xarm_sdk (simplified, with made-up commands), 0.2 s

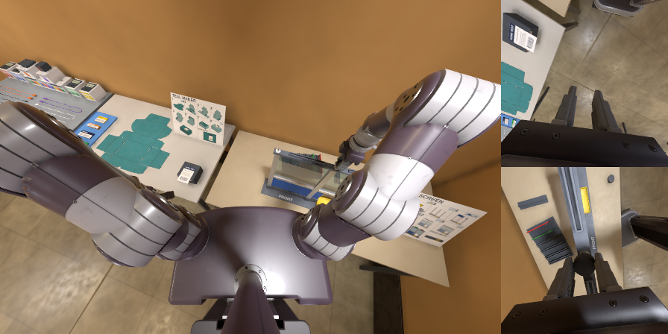R 342 -375 1232, 0 0 -100, -95 33 1, 35. L 172 382 1183, 3 22 -98, -100 -1 -4, 28. Base. Head 0 62. Camera 5 0 1831, 47 0 -88, 0 -100 0
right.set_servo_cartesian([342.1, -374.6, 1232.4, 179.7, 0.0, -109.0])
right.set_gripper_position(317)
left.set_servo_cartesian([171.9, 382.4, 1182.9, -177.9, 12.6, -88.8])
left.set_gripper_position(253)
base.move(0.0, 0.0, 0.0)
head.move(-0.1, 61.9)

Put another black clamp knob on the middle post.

right.set_servo_cartesian([342.1, -373.6, 1229.4, 179.6, 0.0, -109.5])
right.set_gripper_position(0)
left.set_servo_cartesian([172.0, 382.3, 1183.0, -177.9, 12.6, -88.8])
base.move(0.0, -0.1, 0.0)
head.move(0.0, 61.8)
